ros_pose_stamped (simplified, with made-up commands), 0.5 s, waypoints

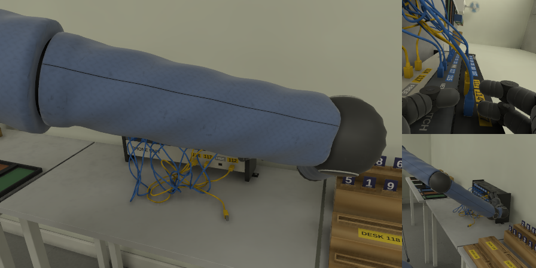R 794 -450 184, 19 98 5, -6 -3 100, 24, tips 0 -24 158, 15 23 160, -15 23 160. Base. Camera -197 -680 624, 87 29 -39, 30 -95 -4
pose: {position: {x: 0.7938, y: -0.4501, z: 0.1838}, orientation: {x: 0.049, y: 0.689, z: 0.717, w: 0.089}}
gripper: {position: 0.0241}
thumb: {thumb_x: 0.0000, thumb_y: -0.0241, thumb_z: 0.1580}
index: {index_x: 0.0152, index_y: 0.0225, index_z: 0.1602}
middle: {middle_x: -0.0152, middle_y: 0.0226, middle_z: 0.1596}
base: {forward: 0.0000, left: 0.0000, turn_left: 0.000}

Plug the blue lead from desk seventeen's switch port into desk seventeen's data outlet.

pose: {position: {x: 0.7942, y: -0.4495, z: 0.1839}, orientation: {x: 0.047, y: 0.757, z: 0.646, w: 0.082}}
gripper: {position: 0.0225}
thumb: {thumb_x: 0.0000, thumb_y: -0.0239, thumb_z: 0.1580}
index: {index_x: 0.0152, index_y: 0.0219, index_z: 0.1604}
middle: {middle_x: -0.0152, middle_y: 0.0216, middle_z: 0.1606}
base: {forward: 0.0001, left: 0.0000, turn_left: 0.000}
